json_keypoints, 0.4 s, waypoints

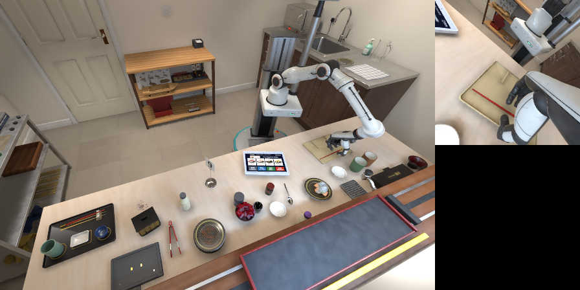R 535 321 30, 11 6 -99, -87 -47 -13, 17, tips 23 34 158, 26 83 157, 9 62 105, -14 57 94, -30 56 85. Base. Camera 1439 -412 985, -70 -3 -72, -5 100 0
{"arm": {"points": [521.3, 312.8, 149.0, 550.8, 329.3, 32.4, 518.3, 311.8, 27.6], "thumb": [22.7, 33.9, 158.1], "index": [25.7, 83.2, 156.8], "middle": [8.8, 61.6, 105.2], "ring": [-13.9, 57.1, 93.7], "little": [-30.0, 55.6, 84.7]}, "base": [0.0, 0.0, 0.000]}

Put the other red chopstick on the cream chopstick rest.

{"arm": {"points": [523.5, 318.5, 149.6, 544.7, 330.6, 31.5, 522.6, 318.7, 29.0], "thumb": [24.2, 46.1, 155.2], "index": [25.4, 82.5, 156.1], "middle": [8.7, 61.7, 105.1], "ring": [-14.0, 57.4, 93.2], "little": [-30.4, 55.6, 85.0]}, "base": [-0.1, 0.1, 0.000]}
